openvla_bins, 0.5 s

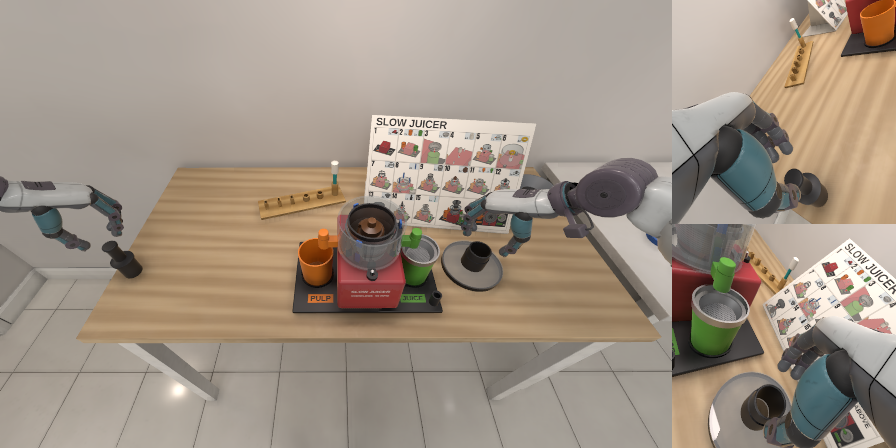R 358 34 679, -1 67 74, -64 -57 51, 66, tips 21 15 153, 34 101 154, 9 101 154. L -525 25 633, 0 68 74, -65 56 -51, 40, tips 21 -28 153, 34 -89 155, 9 -89 154. Base. Head 0 48. Camera 642, 0 -67 -74

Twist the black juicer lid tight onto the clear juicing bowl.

129 142 141 128 129 127 143 128 128 128 128 128 128 128 128 128 127 128 128 128 128 128 88 128 128 128 128 128 128 128 128 128 128 128 128 128 128
